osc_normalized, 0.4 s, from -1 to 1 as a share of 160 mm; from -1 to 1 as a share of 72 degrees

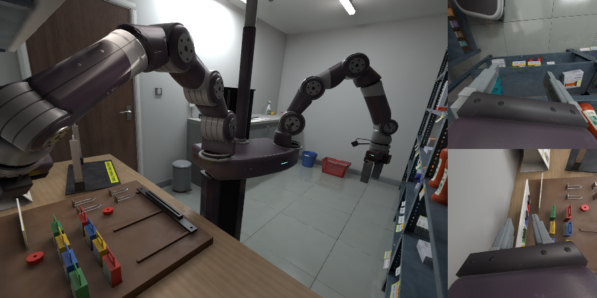R 177 -707 248, -64 -42 -65, -50 86 -7, 40. L 323 432 124, 0 0 -100, 0 100 0, 94. Base. Camera 644 -550 438, -80 53 -28, 54 84 7

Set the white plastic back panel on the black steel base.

[0.013, -0.196, -0.230, 0.071, -0.033, -0.187, 0.15, 0.001, -0.004, 0.002, 0.000, 0.000, 0.000, -1.00, 0.000, 0.000, 0.000]
